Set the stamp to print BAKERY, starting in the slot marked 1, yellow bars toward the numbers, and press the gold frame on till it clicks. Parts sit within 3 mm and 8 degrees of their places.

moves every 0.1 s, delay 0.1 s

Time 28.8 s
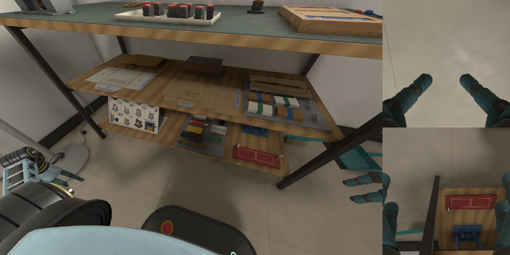C547 R610573268500600500405500530112t519434631i519566631m481566631r481434631e617524193 L342655308500600500598500479112t519592615i519408615m481476631r481524631e397596255 E517548

R500526500e500526500 L500526500e501526500
R500526500e500526500 L500526500e501526500
R500525499e500526500 L500525499e500526499
R500526499e500526500 L500525499e500526499
R500526499e500526500 L500525500e500526500
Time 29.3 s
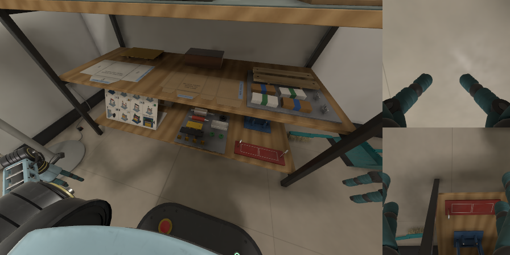C547 R610573268500600500405500530112t519434631i519566631m481566631r481434631e617524193 L342655308500600499598500479112t519592615i519408615m481476631r481524631e397596255 E517548

R500526500e500526500 L500525500e500526500
R500525500e500526500 L500525500e500526500
R500525500e500526500 L500525500e500526500
R500525500e500526500 L500525500e500526500
R500523500e500526500 L501523500e500526499
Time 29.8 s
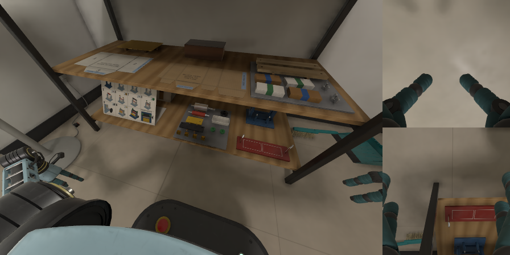C547 R610573268500600500405500530112t519434631i519566631m481566631r481434631e617522193 L342655308500600499598500479112t519592615i519408615m481476631r481524631e397595255 E517548

R500519499e500525500 L500519500e500525499
R500514499e500519500 L500514500e500519499
R500509499e500512500 L500509500e500512500
R500505500
hold
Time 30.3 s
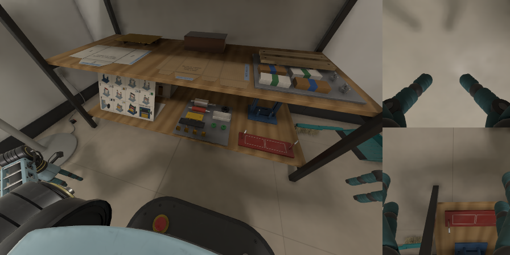C547 R610571268500600500405500530112t519434631i519566631m481566631r481434631e617524193 L342653308500600499598500480112t519592615i519408615m481476631r481524631e397596255 E517548

L500500500
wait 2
B500501500
B501505498
B502512495
B504521492
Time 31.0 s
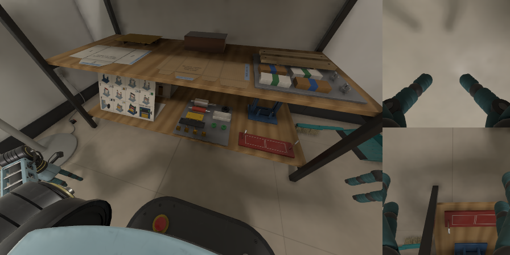C547 R610571268500600500405500530112t519434631i519566631m481566631r481434631e616524193 L342653308500600500598500480112t519592615i519408615m481476631r481524631e396596255 E517548

B505529490
B506535488
B507541485
B508547482
B509553480
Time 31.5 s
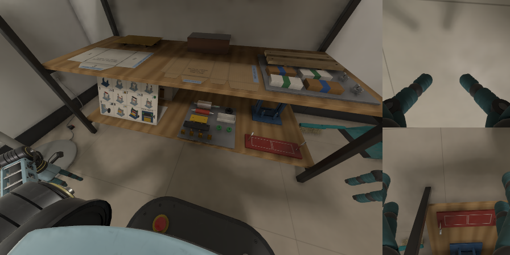C547 R610571268500600500405500530112t519434631i519566631m481566631r481434631e614524193 L342653308500600500598500480112t519592615i519408615m481476631r481524631e395596257 E517548

B510558479
B511562477
B512565476
B512567475
B512568475
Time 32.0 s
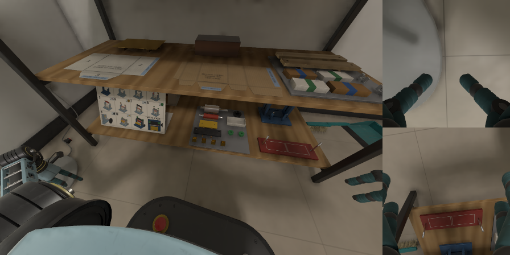C547 R610571268500600500405500530112t519434631i519566631m481566631r481434631e617524193 L342654308500600499598500480112t519592615i519408615m481476631r481524631e397596255 E517548

B513569474
B513569474
B512568475
B512566476
B511563477
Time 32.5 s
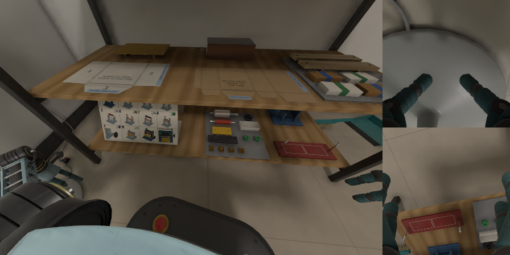C547 R610571268500600500405500530112t519434631i519566631m481566631r481434631e618524193 L343654308500600499598500479112t519592615i519408615m481476631r481524631e397596255 E517548

B511559478
B510554480
B509549482
B507543484
B506537486
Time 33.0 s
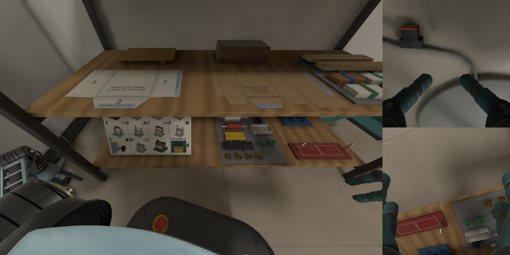C547 R610571268500600500405500530112t519434631i519566631m481566631r481434631e618524193 L343654308500600499598500479112t519592615i519408615m481476631r481524631e398596255 E517548

B505531488
B504523491
B502515494
B501508497
hold
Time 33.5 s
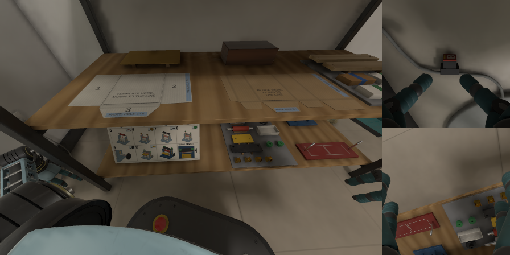C547 R610571268500600500405500530112t519434631i519566631m481566631r481434631e617524193 L343654308500600499598500479112t519592615i519408615m481476631r481524631e397596255 E517548

hold
hold
L501503499
L502507497e499499495
L504515494e499499490
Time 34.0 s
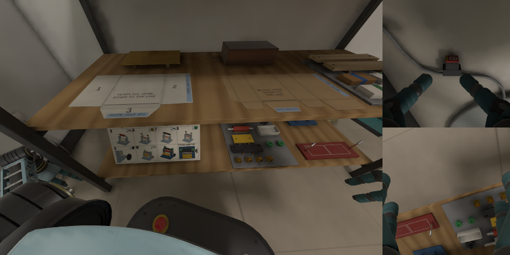C547 R610571268500600500405500530112t519434631i519566631m481566631r481434631e617524193 L343655307500600499598500479112t519592615i519408615m481476631r481524631e397596254 E517548

L505520491e499499487
L505520491501499500500e499499488
L503514494e499499491
L502507497
hold
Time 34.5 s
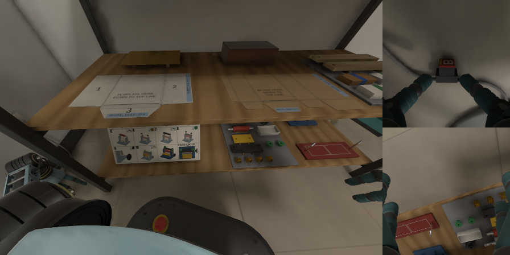C547 R610571268500600500405500530112t519434631i519566631m481566631r481434631e617524193 L344662304500600500598500480112t519592615i519408615m481476631r481524631e397596250 E517548

hold
hold
L499505500
L499511500e497497503
L500515500e496496503
L500515500e496496503
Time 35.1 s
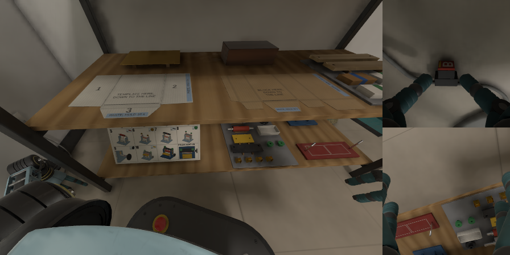C547 R610571268500600500405500530112t519434631i519566631m481566631r481434631e617524193 L344665304500600500598500480112t519592615i519408615m481476631r481524631e396595250 E517548

L500511500
L500507500
L500503500500500500500
L500501500
hold
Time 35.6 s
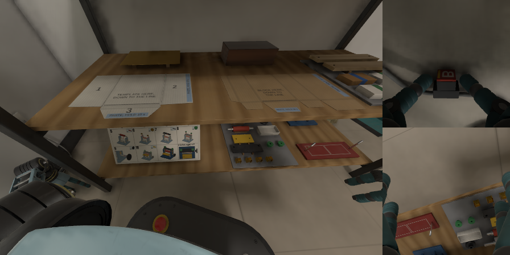C547 R610571268500600500405500530112t519434631i519566631m481566631r481434631e617524193 L344669304500600500598500480112t519592615i519408615m481476631r481524631e396595251 E517548

hold
Lm500508502r500491502
hold
Lm500510501r500490501
Lm500511499r500489499
Lm500514497r500485496
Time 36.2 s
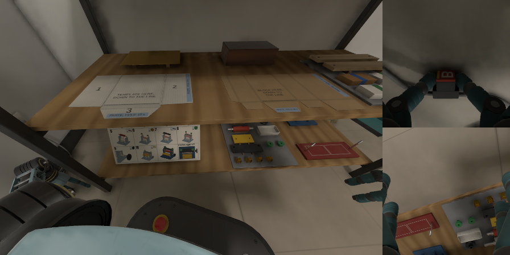C547 R610571268500600500405500530112t519434631i519566631m481566631r481434631e617524193 L344669304500600500598500480112t519592615i519408615m481483634r481516634e396595251 E517548

hold
Lm500514496
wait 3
L500497500
L500492500
L499481501
L497471503
L496464506
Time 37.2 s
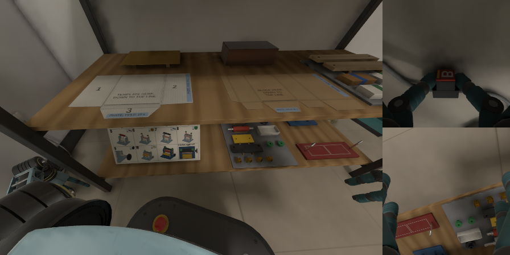C547 R610571268500600500405500530112t519434631i519566631m481566631r481434631e617524193 L344665305500600500598500480112t519592615i519408615m481483634r481516634e395593249 E517548

L495464508e493493502
L496472508
L497482506
hold
hold
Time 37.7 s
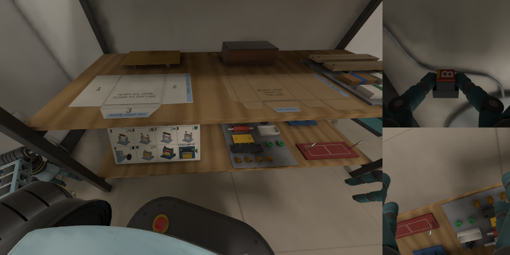C547 R610571268500600500405500530112t519434631i519566631m481566631r481434631e617524193 L342652307500600500598500480112t519592615i519408615m481483634r481516634e392591250 E517548

hold
hold
B500499500
B498494502
L500499500 B497486506
B495478509
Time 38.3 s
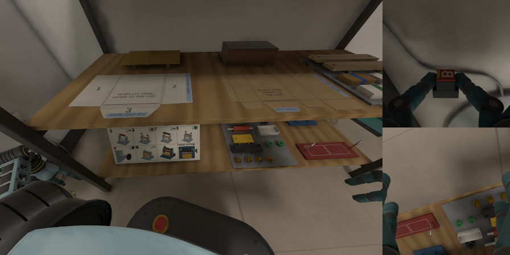C547 R610571268500600500405500530112t519434631i519566631m481566631r481434631e619524193 L343652308500600500598500480112t519592615i519408615m481483634r481516634e393591249 E517548

B493471511
B492464513
B491458516
B490453518
B488448520
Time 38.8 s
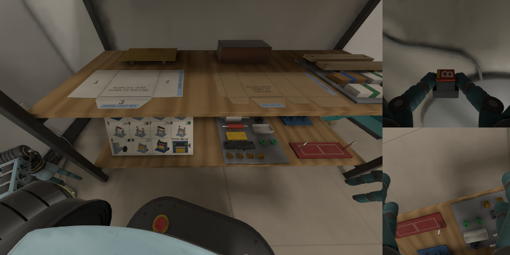C547 R610571268500600500405500530112t519434631i519566631m481566631r481434631e620524192 L342652308500600500598500480112t519592615i519408615m481483634r481516634e395591248 E517548

B487443521
B487439523
B486436524
B486433526
B485432526
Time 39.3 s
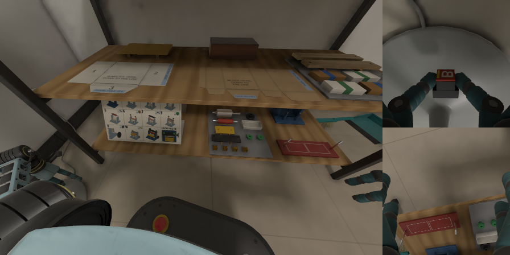C547 R610571268500600500405500530112t519434631i519566631m481566631r481434631e621524192 L342652308500600500598500480112t519592615i519408615m481483634r481516634e396591247 E517548

B485431526
B485431526
B486432526
B486434525
B486436524
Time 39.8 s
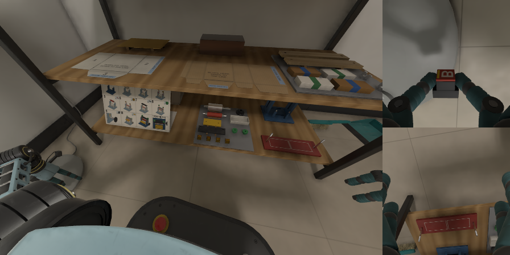C547 R610571268500600500405500530112t519434631i519566631m481566631r481434631e617524193 L342652308500600500598500480112t519592615i519408615m481483634r481516634e392591250 E517548

B487439523
B488444522
B489449520
B489453518
B491459515
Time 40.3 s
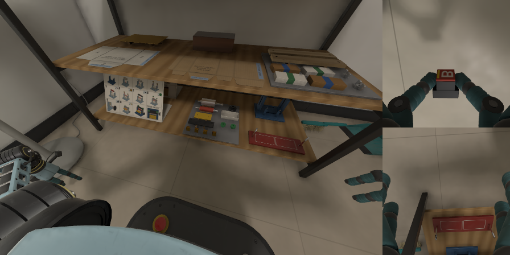C547 R610571268500600500405500530112t519434631i519566631m481566631r481434631e620524192 L342652308500600500598500480112t519592615i519408615m481483634r481516634e394591248 E517548

B492466513
B494473510
B495479508
B497486505
hold
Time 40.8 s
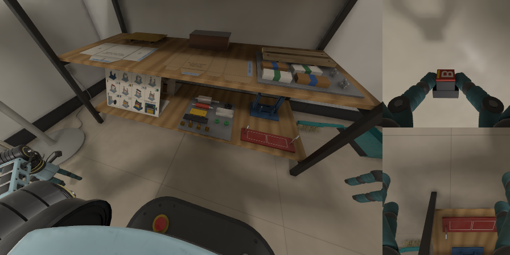C547 R610571268500600500405500530112t519434631i519566631m481566631r481434631e618524193 L342652308500600500598500480112t519592615i519408615m481483634r481516634e393591250 E517548

hold
hold
hold
hold
L500499500
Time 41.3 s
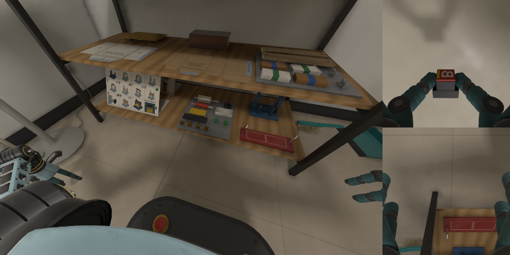C547 R610571268500600500405500530112t519434631i519566631m481566631r481434631e617524193 L342652308500600500598500480112t519592615i519408615m481483634r481516634e392591250 E517548

R500497500 L500497500
R500494500e500494500 L500494500e500494500
R500490500e500489500 L500490500e500490500
R500486500e500485500 L500486500e500485500
R500483499e500482500 L500482500e500482500
R500479499e500479500 L500478500e500479500
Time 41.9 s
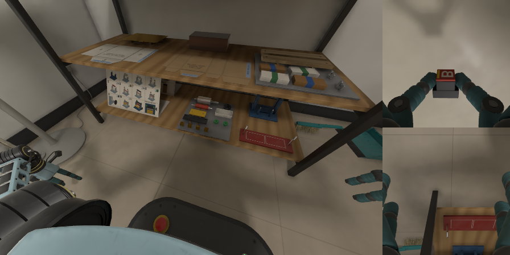C547 R610571268500600500405500530112t519434631i519566631m481566631r481434631e617523193 L342652308500600500598500480112t519592615i519408615m481483634r481516634e392590250 E517548

R500476500e500477500 L500475500e500477500
R500473500e500476501 L500472500e500476499
R500472500e500476501 L500471500e499475499
R501473500e500477500 L500472500e499475499
R501475499e500477500 L500475500e500476499
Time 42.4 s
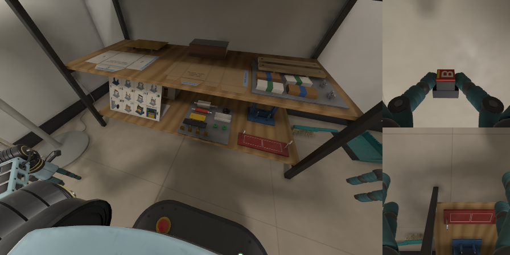C547 R610569268500600500405500530112t519434631i519566631m481566631r481434631e617523193 L342650308500600500598500480112t519592615i519408615m481483634r481516634e392590250 E517548

R500476499e500477500 L500477499e500477500
R500476499e500477500 L500477499e501477500
R500476500e500476500 L500476500e500476500
R500477500e500476500 L500476500e500476500
R500477500e500476500 L500475500e500476500
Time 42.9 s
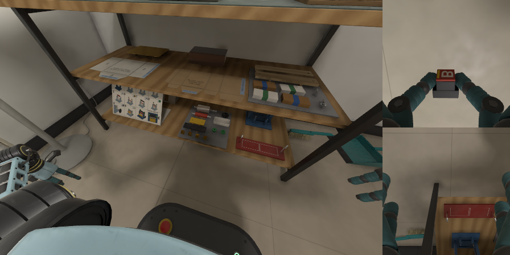C547 R610569268500600500405500530112t519434631i519566631m481566631r481434631e617522193 L342650308500600500598500480112t519592615i519408615m481483634r481516634e392589250 E517548

R500477500e500476500 L500476500e500476500
R501477500e500477500 L501476500e500476500
R501477499e500476500 L500477500e500476500
R500475499e500476500 L500475500e500476500
R500475499e500476500 L500475500e500476500
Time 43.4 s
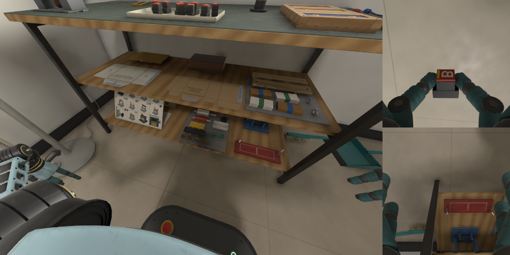C547 R610570268500600500405500530112t519434631i519566631m481566631r481434631e617523193 L342650308500600500598500480112t519592615i519408615m481483634r481516634e392589250 E517548

R500476500e500476500 L500475500e500476500
R500477500e500476500 L500476499e500476500
R500477500e500476500 L500476499e500476500
R500476499e500476500 L500476499e501476500
R500474499e500475500 L500474500e500475500
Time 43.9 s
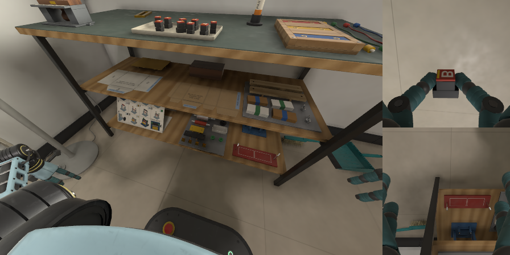C547 R610570268500600500405500530112t519434631i519566631m481566631r481434631e618524193 L342650308500600500598500480112t519592615i519408615m481483634r481516634e392590250 E517548

R500474500e500475500 L500474500e500475500
R500475500e500475500 L500475500e500475500
R501477500e500476500 L500476500e500476500
R501477499e500477500 L501476500e500476500
R500475499e500476500 L501475500e500476500
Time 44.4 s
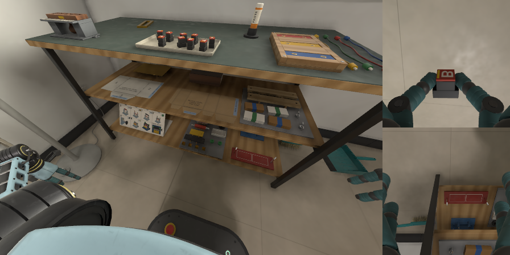C547 R610569268500600500405500530112t519434631i519566631m481566631r481434631e618523193 L342650308500600500598500480112t519592615i519408615m481483634r481516634e392589250 E517548

R500475499e500475500 L500475500e500476500
R500477500e500476500 L500476500e500476500
R500476500e500476500 L500476500e500476500
R500477500e500476500 L500476499e500476500
R500476499e500476500 L500476499e500476500
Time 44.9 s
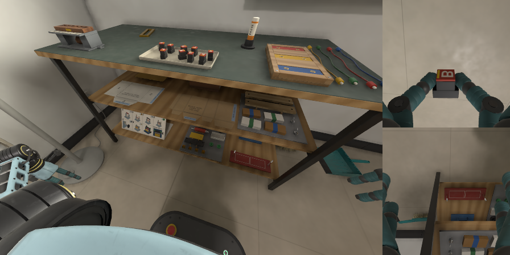C547 R610569268500600500405500530112t519434631i519566631m481566631r481434631e617522193 L342650308500600500598500480112t519592615i519408615m481483634r481516634e392589250 E517548

R500476499e500476500 L500476499e500476500
R500476499e500476500 L500475500e500476500
R500476500e500476500 L500475500e500476500
R501477500e500476500 L500476500e500476500
R501476500e500476500 L500476500e500476500
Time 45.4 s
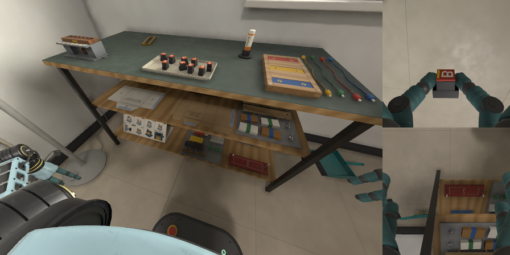C547 R610569268500600500405500530112t519434631i519566631m481566631r481434631e618523193 L342650308500600500598500480112t519592615i519408615m481483634r481516634e392589250 E517548

R501476499e500476500 L500475500e500476500
R500476499e500476500 L500475500e500476500
R500476499e500476500 L500476500e500476500
R500477499e500476500 L500476499e501477500
R500478499e500476500 L500478499e501477500
